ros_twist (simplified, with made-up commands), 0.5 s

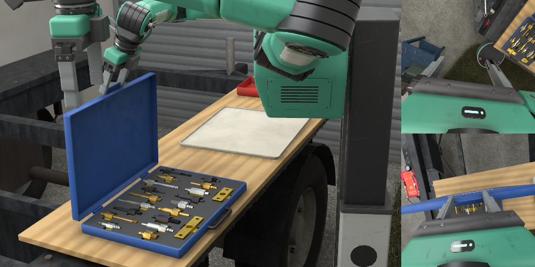R 551 -87 353, 40 -14 -91, -33 -94 0, 70. L 389 560 549, 0 0 -100, 0 -100 0, 110. Base. Camera 64 1437 827, 15 -92 -37, -99 -15 -4

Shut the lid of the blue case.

right_twist: {linear: {x: -0.215, y: 0.074, z: -0.046}, angular: {x: 0.03, y: 0.13, z: 0.00}}
right_gripper: {position: 0.060}
left_twist: {linear: {x: 0.000, y: 0.001, z: 0.000}, angular: {x: 0.00, y: 0.00, z: 0.00}}
left_gripper: {position: 0.110}
cmd_vel: {linear: {x: 0.000, y: 0.000}, angular: {z: 0.000}}
